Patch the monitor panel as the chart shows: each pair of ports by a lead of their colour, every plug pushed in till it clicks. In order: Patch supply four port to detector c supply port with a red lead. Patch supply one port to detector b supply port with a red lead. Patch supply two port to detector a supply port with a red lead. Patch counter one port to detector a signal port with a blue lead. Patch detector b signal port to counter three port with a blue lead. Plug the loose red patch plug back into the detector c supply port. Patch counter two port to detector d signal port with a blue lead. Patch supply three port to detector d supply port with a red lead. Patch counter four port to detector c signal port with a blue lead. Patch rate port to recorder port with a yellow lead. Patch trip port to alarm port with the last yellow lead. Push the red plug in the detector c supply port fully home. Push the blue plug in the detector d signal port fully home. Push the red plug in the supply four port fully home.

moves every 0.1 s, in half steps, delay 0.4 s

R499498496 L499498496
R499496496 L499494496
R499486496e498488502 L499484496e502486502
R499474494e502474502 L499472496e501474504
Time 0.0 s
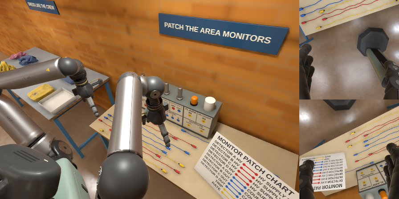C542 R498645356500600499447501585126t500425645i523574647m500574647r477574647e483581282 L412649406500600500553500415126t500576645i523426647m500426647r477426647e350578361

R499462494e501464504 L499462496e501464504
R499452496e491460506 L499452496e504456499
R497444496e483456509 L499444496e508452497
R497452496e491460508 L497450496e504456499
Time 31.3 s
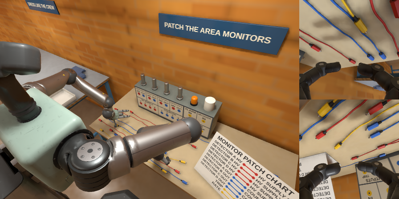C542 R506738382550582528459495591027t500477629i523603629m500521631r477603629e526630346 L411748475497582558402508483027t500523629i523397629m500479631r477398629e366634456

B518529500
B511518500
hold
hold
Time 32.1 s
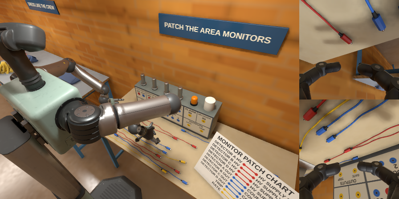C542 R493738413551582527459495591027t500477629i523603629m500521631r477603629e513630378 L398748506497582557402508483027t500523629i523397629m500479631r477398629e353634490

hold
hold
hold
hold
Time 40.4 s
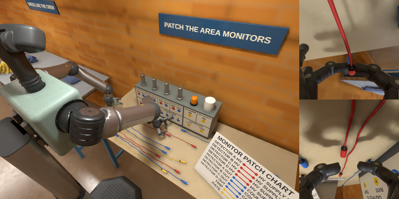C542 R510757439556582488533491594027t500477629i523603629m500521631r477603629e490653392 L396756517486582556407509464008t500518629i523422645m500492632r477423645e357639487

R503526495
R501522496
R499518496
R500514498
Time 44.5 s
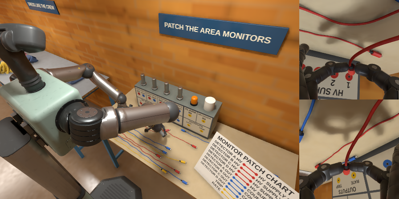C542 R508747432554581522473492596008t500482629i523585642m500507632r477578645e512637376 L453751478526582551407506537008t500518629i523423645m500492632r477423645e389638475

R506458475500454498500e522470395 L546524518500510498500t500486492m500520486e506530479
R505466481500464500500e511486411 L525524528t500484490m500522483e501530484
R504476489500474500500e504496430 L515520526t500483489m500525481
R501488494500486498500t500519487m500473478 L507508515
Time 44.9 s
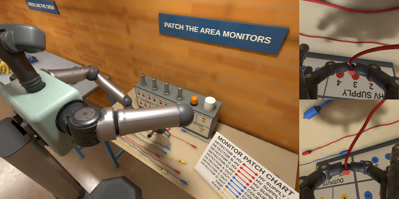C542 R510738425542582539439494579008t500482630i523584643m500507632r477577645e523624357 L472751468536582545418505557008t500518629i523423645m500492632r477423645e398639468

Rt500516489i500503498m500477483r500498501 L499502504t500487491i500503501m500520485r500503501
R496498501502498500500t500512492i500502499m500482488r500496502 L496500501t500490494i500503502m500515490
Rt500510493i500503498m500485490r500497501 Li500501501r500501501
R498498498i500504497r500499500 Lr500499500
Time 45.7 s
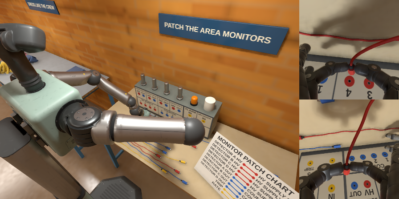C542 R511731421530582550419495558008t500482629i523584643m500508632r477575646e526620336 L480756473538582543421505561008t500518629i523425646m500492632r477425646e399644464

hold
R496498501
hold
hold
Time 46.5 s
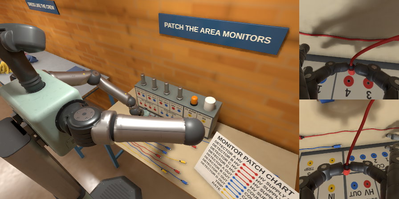C542 R511731421530582550419495558008t500482629i523582644m500508632r477576646e526620336 L480756473538582543421505561008t500518629i523423645m500492632r477423645e399644464

L512490520500506498500
L511494516
L508498513500500500500
L506498509
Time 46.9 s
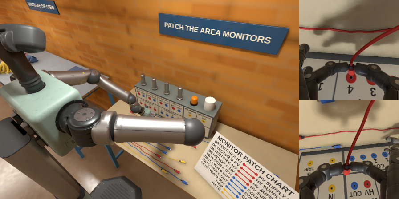C542 R511731421530582550419494558008t500482629i523582644m500508632r477576646e526620336 L482754477540582540425505566008t500518629i523423645m500492632r477423645e398643466

L504498510
L504496510t500490495i500499500m500514490r500499500
L503496508t500491497m500513492
Lt500490496m500515490
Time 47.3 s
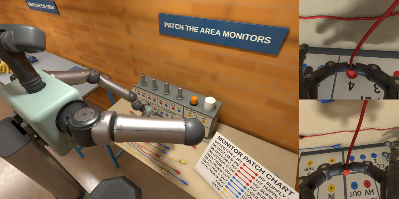C542 R511731421530582550419495558008t500482629i523582644m500508632r477576646e526620336 L485753481542582538427505568008t500518629i523423645m500492632r477423645e398643466

L501498508t500488495m500517488
Lt500486493m500521484
Li500501500m500520484r500501500
Lt500489495i500503501m500516489r500503501
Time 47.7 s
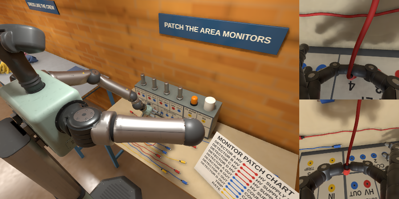C542 R511731421530581550419495558008t500482629i523582644m500508632r477576646e526620336 L486753482541583538427505568000t500512626i523422645m500500627r477422645e399643465

Lt500493497i500504502m500511493r500504502
Li500501501m500510493r500501501
L496496499i500499500
Lr500498499
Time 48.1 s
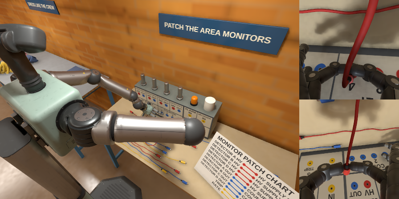C542 R511731421530582550419495558008t500482629i523582644m500508632r477576646e526620336 L487753483541582538427505568000t500510627i523423645m500499628r477422645e399643465

hold
Li500499499
L495498495
L490498490i500499499
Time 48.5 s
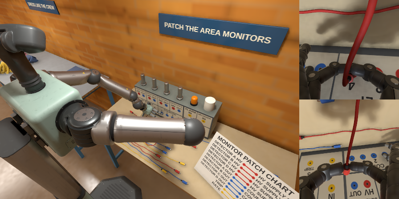C542 R511731421530582550419495558008t500482629i523582644m500508632r477576646e526620336 L487753483541582538427505568000t500511628i523425646m500499629r477424646e399643465

L485498484
L482500481
L482504477
L481510473
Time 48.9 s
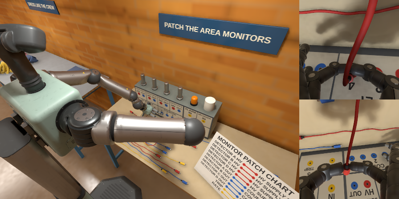C542 R511731421530582550419495558008t500482629i523582644m500508632r477576646e526620336 L486753482541582538427505568000t500511628i523424646m500499629r477423645e399643465

L479510473m500513492
L479510473
L484506478
L492502489e505500495
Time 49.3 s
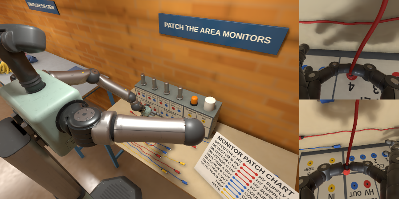C542 R511731421530582550419495558008t500482629i523582644m500508632r477576646e526620336 L483754478542582538427505568000t500511628i523423645m500499629r477423645e397643467

Lt500491495m500514490r500499500
Lt500490494i500499500m500517488
Lt500488493m500519486
Li500500501r500501500
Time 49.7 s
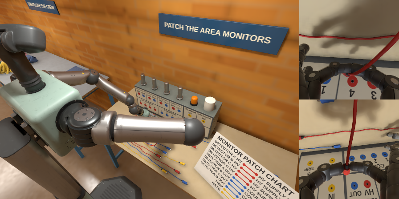C542 R511731421530582550419495558008t500482629i523582644m500508632r477576646e526620336 L480756473542582538427505568000t500511628i523423645m500499629r477423645e395645467

Lt500491495i500503501m500514490r500503501
L498500500t500492496i500502501m500513492r500502500
Li500501500r500500499
L498498500r500499500
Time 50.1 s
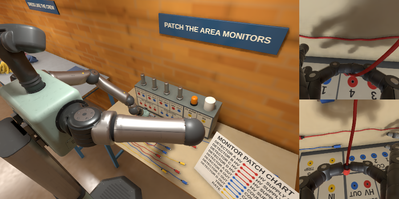C542 R511731421530582550419495558008t500482629i523582644m500508632r477576646e526620336 L480756473541582538427505568000t500511628i523422645m500499629r477422645e396644467

Li500499499r500498500
hold
hold
hold
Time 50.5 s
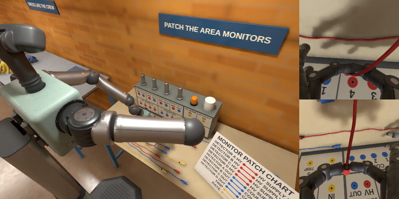C542 R511731421530582550419495558008t500482629i523582644m500508632r477576646e526620336 L480756473541582538427505568000t500511628i523424646m500499630r477424646e396644466

L488494488
L479490473
L471486462
L464484456
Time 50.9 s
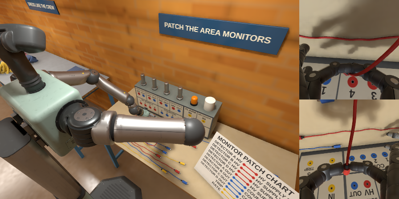C542 R511731421530582550419495558008t500482629i523582644m500508632r477576646e526620336 L480756473541582538427505568000t500511628i523423645m500499630r477422645e396644466

L456484455500492500500t500491495m500515490e487502508
L450488458500480498500m500514491e488512502
L444498471500468498500m500515489
L445508487500458498500t500489493i500499500m500518487
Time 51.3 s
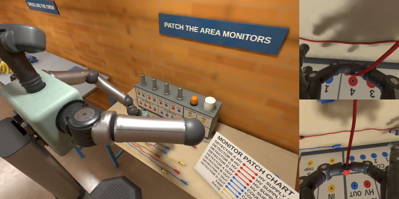C542 R511731421530582550419495558008t500482629i523582644m500508632r477576646e526620336 L477755468542582538427505568000t500511628i523423645m500499630r477422645e394643468

L449512499500454498500t500487491m500520484
L450514503502454498500t500485490m500522482
L454512504502456498500t500484489m500524479
L458512503502458498500t500482487m500526476
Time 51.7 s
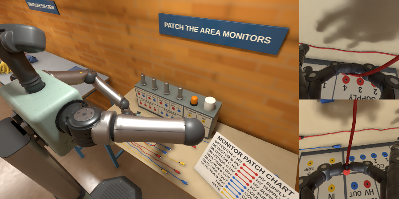C542 R511731421530582550419495558008t500482629i523582644m500508632r477576646e526620336 L466753460537582543418506557000t500511628i523423645m500499630r477422645e390646470

L468508504502468500500t500484489i500501500m500525479
L478504500500480500500t500487492i500503501m500521484r500502501
L488500500500490500500t500490494i500505502m500516489r500503501
L494500501t500491495i500502501m500515490r500502501
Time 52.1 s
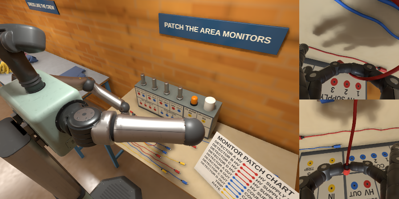C542 R511731421530582550419495558008t500482629i523582644m500508632r477576646e526620336 L456755460522582553404508527000t500510628i523422645m500499630r477422645e385659465

Lt500489493i500499500m500518487r500501500
Lt500487491m500520484r500499499
Lt500485490m500523481r500498499
Lt500483488m500525478
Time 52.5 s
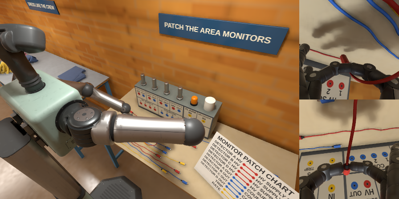C542 R511731421530582550419495558008t500482629i523582644m500508632r477576646e526620336 L451757461513582556401508510000t500510628i523424646m500499630r477424646e382665461

L498500498t500482487i500499500m500527476
L498508498
L498516500
L498518500
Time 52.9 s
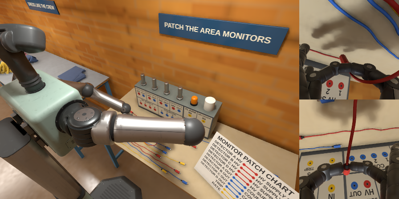C542 R511731421530582550419495558008t500482629i523582644m500508632r477576646e526620336 L451757461512582557401508510000t500510629i523423646m500499630r477424646e382665460

L496518501e512494498
L496518499
L498512500
hold
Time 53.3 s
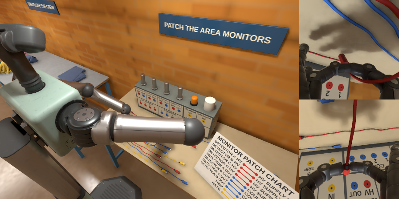C542 R511731421530582550419495558008t500482629i523582644m500508632r477576646e526620336 L451759461512582556401508510000t500510628i523422645m500499630r477423645e383665460

L498500498500500498500
hold
hold
Lt500484490i500498499m500524480r500498499
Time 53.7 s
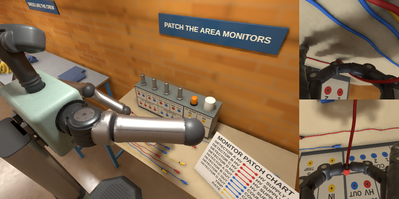C542 R511731421530582550419495558008t500482629i523582644m500508632r477576646e526620336 L451763461512581557401508510000t500510628i523422646m500499630r477423645e385665459

Lt500499505i500489494m500505501r500489494
Lt500521514i500486492m500474514r500480488
Lt500535515i500481488m500460514r500482489
Li500484488m500460511r500487491
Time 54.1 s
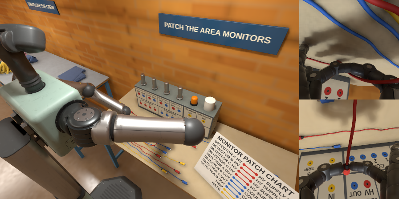C542 R511731421530582550419495558008t500482629i523582644m500508632r477576646e526620336 L451763461513581557401509510000t500510629i523422646m500499630r477423645e384665459

Lr500491493
hold
Li500496496
Lt500502499i500496496
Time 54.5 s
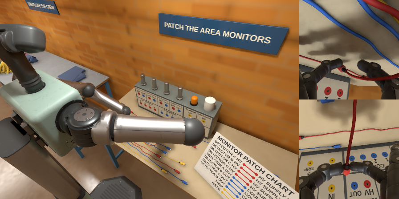C542 R511731421530582550419495558008t500482629i523582644m500508632r477576646e526620336 L451763461513581557401509510040t500530643i523405636m500473645r477404635e384665459

Lt500501499i500494494
hold
hold
Li500496496
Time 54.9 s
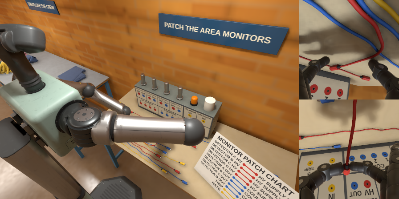C542 R511731421530582550419495558008t500482629i523582644m500508632r477576646e526620336 L451763461513581557401509510072t500546645i523402633m500456647r477397629e384665459

Ri500506496m500484489r500501500
hold
hold
hold
Li500496496
hold
hold
hold
Li500496496
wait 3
Li500496496
Li500494494
hold
hold
Li500496496
L498492500
L498480500
L496468499
L496460499
L498460498i500496496
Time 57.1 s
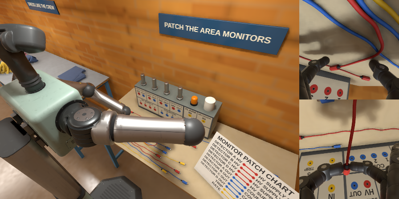C542 R511731421530582550419495558008t500482629i523583644m500508632r477577646e526620336 L451763461513581557401509510072t500546645i523401632m500456647r477397629e384665459

L498464498
L496474501
L498486500
L498496500i500496496
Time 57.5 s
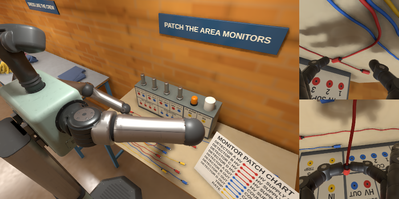C542 R511731421530582550419495558008t500482629i523583644m500508632r477577646e526620336 L451757461513582556401509510072t500546645i523402633m500456647r477397629e382665461

hold
hold
L498496502500508500500t500496496m500503496
L501494508500520500500t500493491m500506491
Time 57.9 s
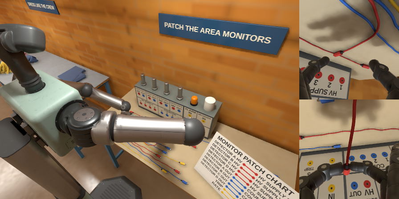C542 R511731421530582550419495558008t500482629i523583644m500508632r477577646e526620336 L451752461513582556401509510072t500546645i523402633m500456647r477397629e381665461

L505492515500532500500t500490487m500509487e501444551
L507490519500542500500t500489487m500510487e500426559
L508488521500548500500t500491491m500510492e498416561
L507490519498550500500t500494495m500510496e497414555
R498498498 L507490519498550500500m500506499e498418545
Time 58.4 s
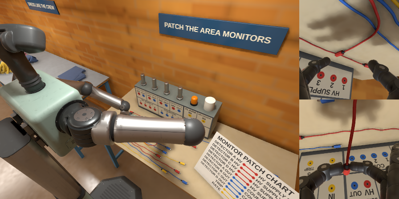C542 R511731421530582550419495558008t500482629i523583644m500508632r477577646e526620336 L451751462517581556402509517065t500542642i523402633m500460643r477397629e380663464

L506488521498550500500t500498500m500505500e485432539
L506488521498550498500t500496502m500504500e468450536
L506488523498550498500m500501500e456470530
L508490523500550498500t500492499i500497497m500507497r500502501e452484525
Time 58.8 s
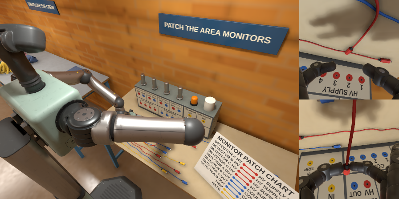C542 R511731421530582550419495558008t500482629i523583644m500508632r477577646e526620336 L454750466534581547413508549040t500530629i523402633m500472631r477397629e380646476

L510496523500548498500t500499500i500495496m500501500r500501500e452500516
L510520525500534500500t500497500r500500499e464528502
L513542526500516500500t500496498i500496497m500508497r500501501e481550487
L507548517500500500500t500500501i500497497m500499501r500499499e497550480
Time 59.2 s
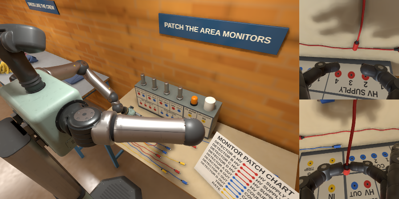C542 R511731421530582550419495558008t500482629i523583644m500508632r477577646e526620336 L456748470548582531436508577032t500527629i523402633m500478631r477397629e375635483

L506536511500492498500t500500501r500499500
L503518504t500501501
L498506500
L496500499500498500500
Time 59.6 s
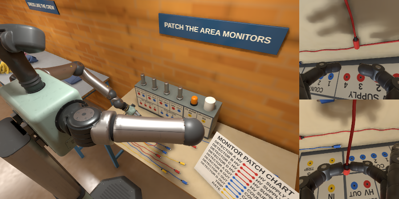C542 R511731421530582550419495558008t500482629i523583644m500508632r477577646e526620336 L459752475555582518458508590025t500523628i523399631m500481630r477399629e367640484

hold
hold
L497510496500506500500
L497524494500510500500
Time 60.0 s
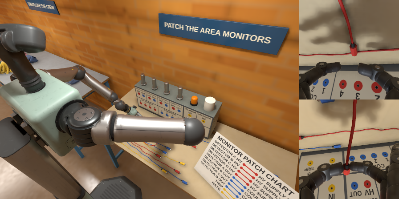C542 R511731421530582550419495558008t500482629i523583644m500508632r477577646e526620336 L460757477555581520455509589026t500523629i523398629m500479631r477397629e368644482

L497530494500508500500
L497528494500506500500
L497524496e498526486
L498522498e493530485
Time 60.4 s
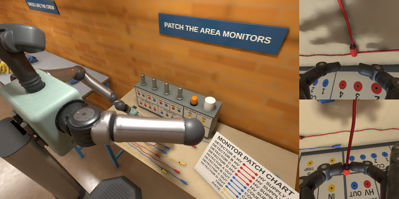C542 R511731421530582550419495558008t500482629i523583644m500508632r477577646e526620336 L460758477554582519455509589026t500523629i523397629m500479631r477398629e368645482

L496518501
L498512500
hold
L496502499
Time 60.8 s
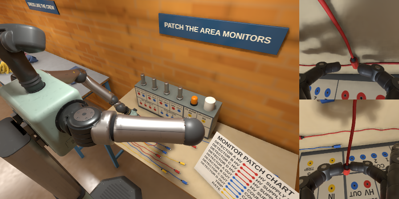C542 R511731421530582550419495558008t500482629i523583644m500508632r477577646e526620336 L460765475555582517460509591026t500523629i523398629m500479631r477398629e369650479

hold
hold
L496504499t500496501m500504500
L496506499t500494501m500505500
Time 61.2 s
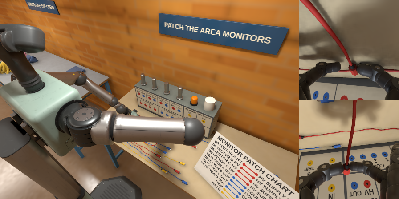C542 R511731421530582550419495558008t500482629i523583644m500508632r477577646e526620336 L460768476555582517459508591026t500523628i523397629m500479631r477398629e368652477

Lt500495501m500505500
Rt500509495m500484488 L497506494m500505500
Lm500505500
Lt500498501m500505500
Lt500497501m500505500
Lt500496501m500505500
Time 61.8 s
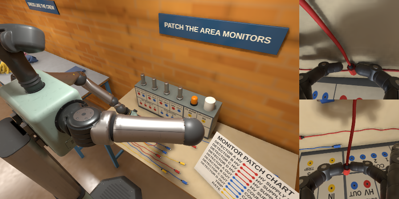C542 R511731421530581550419495558008t500482629i523583644m500508632r477577646e526620336 L460768476555582517459508591019t500519628i523397628m500483631r477398629e368653477

Lm500505500
Lt500501500m500501499
Lt500499499i500503502m500504497r500501501
Lt500496498i500506505m500507495r500504503
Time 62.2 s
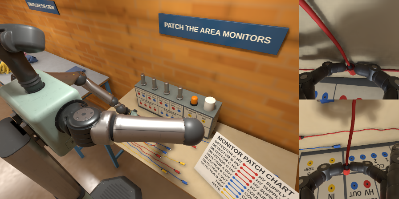C542 R511731421530582550419495558008t500482629i523583644m500507632r477577646e526620336 L460768476555582518459508591012t500518629i523397628m500488631r477398629e368653477

Lt500495498i500506505m500508495r500508506
Li500506505
Lt500492497i500506505m500511494r500506505
Lt500487493i500506505m500519487r500507504
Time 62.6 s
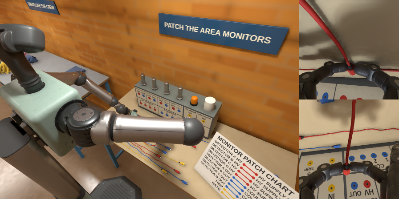C542 R511731421530582550419495558008t500482629i523583644m500507632r477577646e526620336 L460768476555582517459508591010t500518628i523397629m500490631r477398629e368653477

Re499508494 Lt500481489i500506505m500526479r500507504
R500498498 Lt500481488i500506505m500527478r500507504
Re498510490 Lt500480487i500506505r500507504
L497498496i500506505
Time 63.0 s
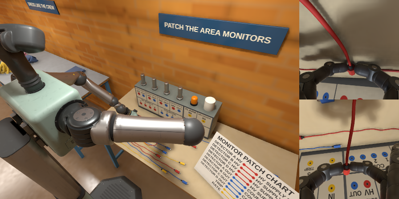C542 R511731421530582550419495558008t500482629i523583644m500507632r477577646e526620336 L460768476555582517460509591009t500518628i523399630m500491630r477405635e368653477

Re497512492 L497488494500502500500r500507503
R500498500 L498474490502508500500i500506505r500506503
Re497510494 L499460484502516500500t500481487i500506505m500526480r500505503
L508448474500516500500t500484490i500507505m500521486r500505502
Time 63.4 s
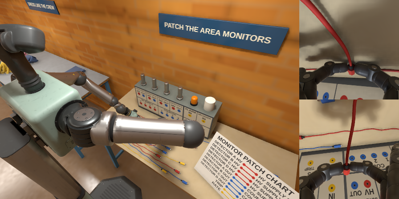C542 R511731421530582550419495558008t500482629i523583644m500507632r477577646e526622334 L460768476555582517459509591009t500518629i523400631m500491630r477414641e368653478

L515442469t500488492i500507504m500516490r500506503
R498498498500500500500 L523454470502486500500t500490494i500506504m500514492r500503501e520486501
L528472475504462501500i500506503r500500501
L533478478502452502500t500489493i500506503m500516489r500498499
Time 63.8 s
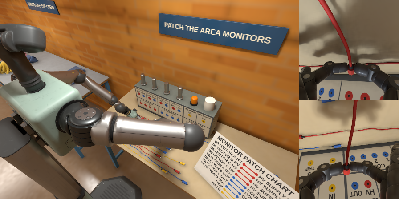C542 R511731421530582550419495558008t500482629i523583644m500507632r477577646e525624332 L460763474556582513465509593008t500517630i523406636m500491630r477421644e367649480

L533480480502450502500i500503502
L534486488502450502500t500490494i500504502m500516490
L537492493502452502500t500488493m500518488
R498498498 L539508514502464502500t500489493i500501500m500517489
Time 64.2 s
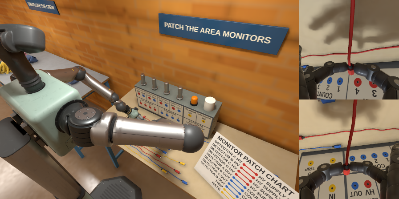C542 R511731420530582549419495558008t500482629i523583644m500507632r477577646e525624331 L465754468554582520457507590008t500517629i523414641m500491631r477425646e370646481

L537522528502478500500t500488493i500501500m500518488
R500498500 L528524534502490500500t500487492i500501500m500520486r500499500
L519520527t500485490i500503501m500523483
L507510515t500483489m500525481
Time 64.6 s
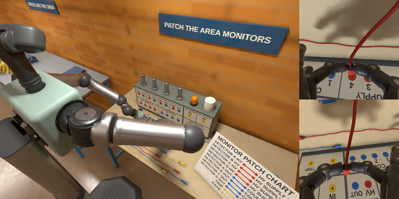C542 R511731420530582549419494558008t500482629i523583644m500507632r477577646e525624332 L473751466543582538427506569008t500517629i523419644m500491631r477424645e379654472

Lt500484489i500502501
Lt500487492i500504502m500520486r500503501
Lt500490494m500515490
L498498502i500501500r500502500
